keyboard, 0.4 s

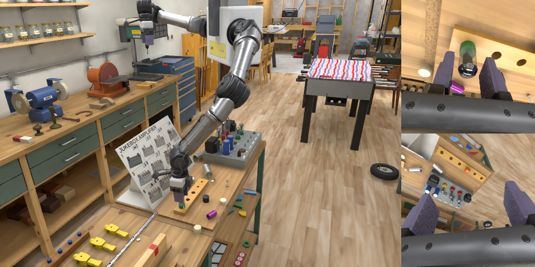R -285 180 1625, 0 100 0, -36 0 93, 94. L -97 719 996, 0 100 0, 29 0 96, 38. Base. Camera 808, -1 41 91, 100 2 0

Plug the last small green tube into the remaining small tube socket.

L> f8
